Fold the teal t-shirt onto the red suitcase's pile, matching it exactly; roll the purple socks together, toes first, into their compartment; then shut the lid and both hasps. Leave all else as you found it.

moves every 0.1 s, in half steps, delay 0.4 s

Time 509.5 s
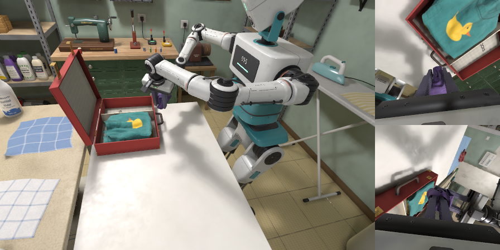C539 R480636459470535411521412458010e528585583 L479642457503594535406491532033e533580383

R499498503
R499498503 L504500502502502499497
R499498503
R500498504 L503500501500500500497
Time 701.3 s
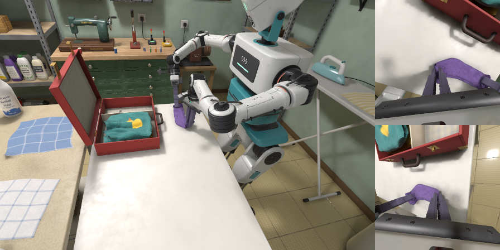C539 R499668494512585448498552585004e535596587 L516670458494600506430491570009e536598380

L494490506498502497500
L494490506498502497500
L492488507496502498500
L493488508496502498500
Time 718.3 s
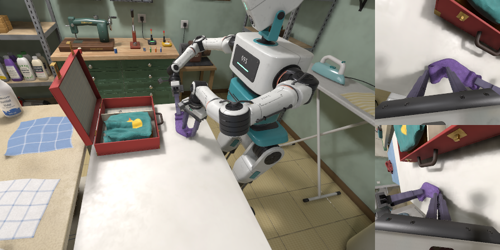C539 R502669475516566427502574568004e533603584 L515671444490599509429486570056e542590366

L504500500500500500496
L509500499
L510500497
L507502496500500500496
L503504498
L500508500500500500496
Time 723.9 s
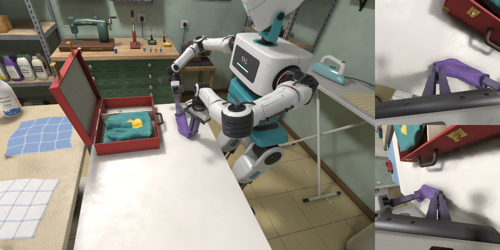C539 R502669475516566427502574568004e533603584 L520672440493599507429490570009e543589364

L494484506490502490500
L492484507490502490500
L492486507490502490500
L492486509490504490500
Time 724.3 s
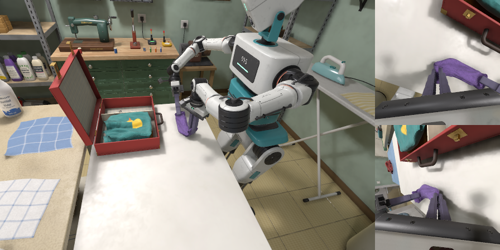C539 R502669475516566427502574568004e533603584 L519669441497600503429496570009e541587367

L490486510490504490500
L490490510490502490500
L490494510490502490500
L490496510491504492500
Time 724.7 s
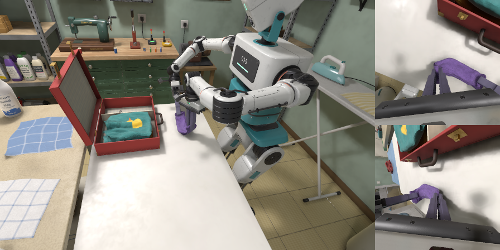C539 R502669475516566427502574568004e533603584 L518665443505600495430507571009e537585375

L490498510491504492500
L489500509491504492500
L489502509490506490500
L489502509490506490500
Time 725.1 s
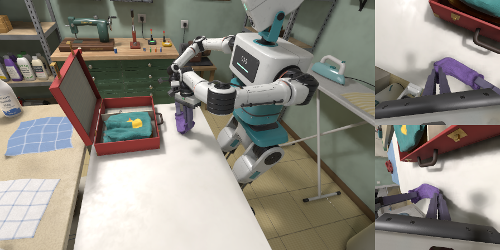C539 R502669475516566427502574568004e533603584 L515663445513598487433518572009e533584384

L490502510491506492500
L490502510491506492500
L490502510491504492500
hold
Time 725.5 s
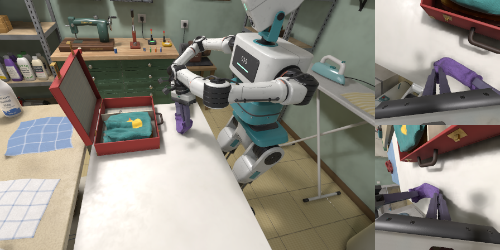C539 R502669475516566427502574568004e533603584 L513663447519596479437528572009e531584393

hold
hold
hold
L498500501
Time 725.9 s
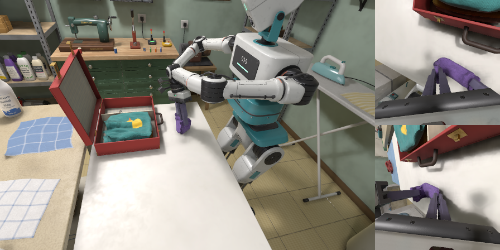C539 R502669476516566427502574568004e533603584 L511664449525593472442537572009e530586403

hold
hold
hold
hold
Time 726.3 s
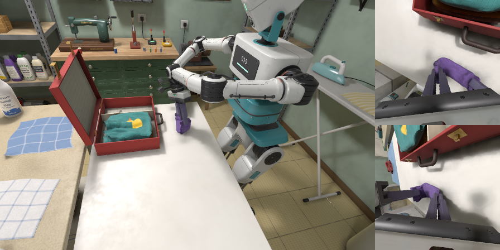C539 R502669475516566427502574568004e533603584 L511664449524593472441537572009e530586404

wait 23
R500500500497500499500 L500504500496504498500
R500500500495500499500 L500508500495506496500
R500500500495500499500 L500508500496506498500
R500500500495500499500 L500508500496506498500
R500500500495500499500 L500508500496506498500
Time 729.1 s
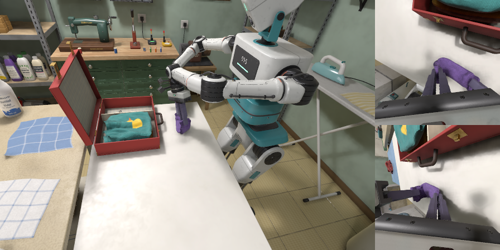C539 R503669475517566427502574567004e533603584 L510664449524593472442537572009e530586404

R500500500495500499500 L500508500496506498500
R500500500495500499500 L499506498496506498500
R500500500493500500500 L498508501496506498500
R500500500493500500500 L498508501496506498500
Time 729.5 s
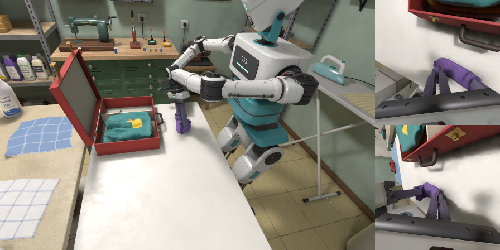C539 R503669475517563424503576564004e534604584 L510666449526591468446541574009e530587407

R498500501495502499500 L500508500496506498500
R500500500494500497500 L500508500496506498500
R500500500493500500500 L500508500496506498500
L500504500
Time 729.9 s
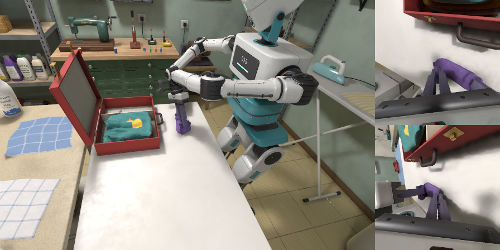C539 R503669475518559422503579561004e534605584 L510667449526590464450544575009e530588410

hold
hold
hold
R500498500499500498500
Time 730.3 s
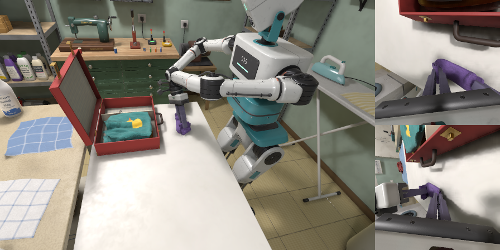C539 R502669476518556419504582557004e535606584 L510669449526588461454547576009e530590413

hold
hold
L500504500501500502500
L500506500502500503510
hold
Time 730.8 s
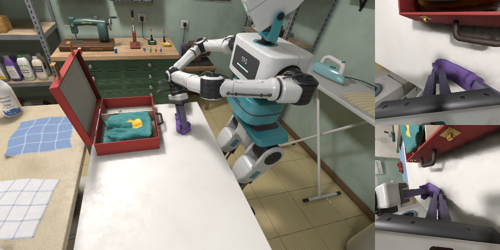C539 R502669476518556419505582557004e535606585 L510669449526588461454547576009e530590414

L500502500501500502505
L498502501
L498502504503500501506
L497502506505498504500
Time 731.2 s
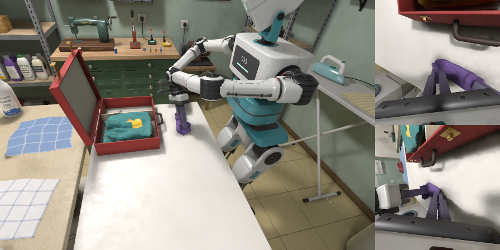C539 R502669475518556419505582557004e535606585 L510670449524589462454545576009e530590413

L498502504507498505510
L498500504510498506500
L496500505511498507505
L497502506512498509500
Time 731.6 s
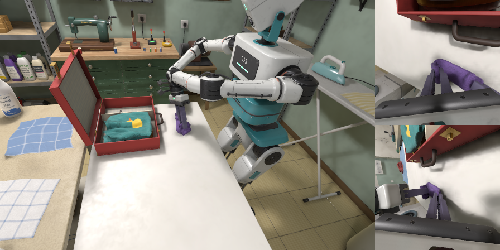C539 R502669476518556419505582557004e535606585 L510670450523590463453544577014e530590412

L498502504514498508505
L496500505515498510500
L496498505515498510500
L499498505514500508500
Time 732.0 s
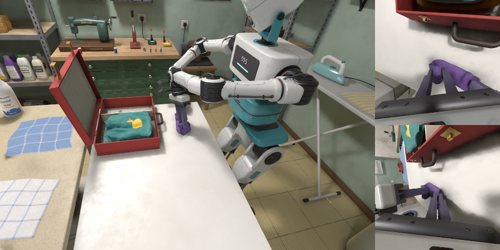C539 R502669475518555419505582557004e535606585 L509670451519594470449535579029e530589407

L498498504511500507500
L498498501507500505500
L500500500506500503500
L500500500
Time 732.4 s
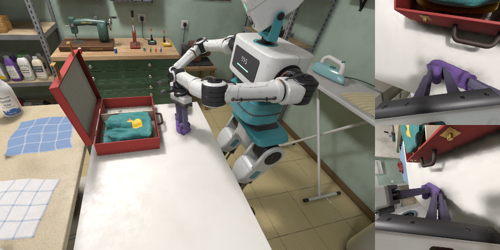C539 R502669475518555419505582557004e535606585 L508670452512597481446523581034e530588399

hold
hold
L501500497494500497496
L502502496489500493500
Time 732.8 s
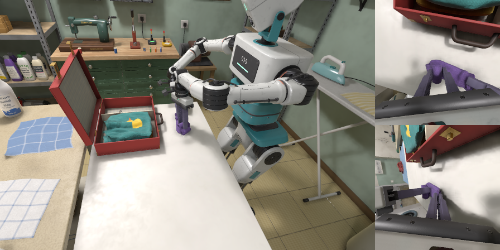C539 R502669476518556419505582557004e535606585 L508670452508599487446516582034e531587394

L504502495489500493500
L504500495489500493500
L503500494489502493496
L504500495489502493500
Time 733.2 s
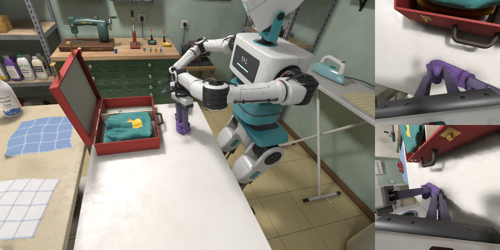C539 R502669475518556419505582557004e535606585 L508670452510598484446519582034e531587395

L504500495489502493496
L502500496489502493500
L502498496490502494496
L502498496493500495500
